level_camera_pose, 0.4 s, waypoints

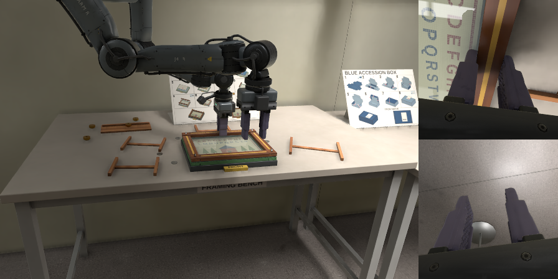R 129 307 826, 0 100 0, 98 0 22, 40. L 60 432 1183, 1 100 0, -21 0 98, 27. Base. Camera 485, 1 37 93, 100 -3 0
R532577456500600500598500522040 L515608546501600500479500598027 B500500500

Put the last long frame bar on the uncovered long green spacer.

R532577456498600500598502522040 L515609546501600501479499598040
